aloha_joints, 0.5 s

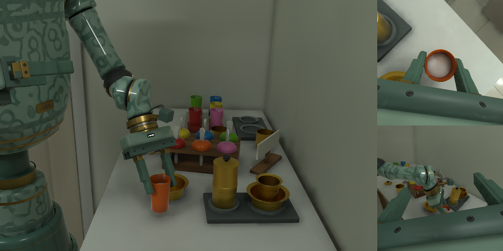R joints -9 31 19 135 -96 74 -88, 352 -190 1169, 43 90 -7, 86 -38 35, 110. L joints 32 4 -51 90 38 -87 -134, 487 -43 908, 47 -30 -83, -55 -84 -1, 47. Torso joints 420. Base. Camera 825 -706 1326, -36 86 -35, 92 39 2
[0.563, 0.070, -0.893, 1.571, 0.671, -1.516, -2.343, 0.43, -0.151, 0.539, 0.328, 2.362, -1.678, 1.287, -1.543, 1.00, 0.420, 0.000, 0.000, 0.000]

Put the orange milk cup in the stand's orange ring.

[0.518, 0.088, -0.698, 1.948, 0.860, -2.062, -2.051, 0.41, -0.150, 0.540, 0.329, 2.364, -1.679, 1.287, -1.539, 1.00, 0.420, 0.000, 0.000, 0.000]
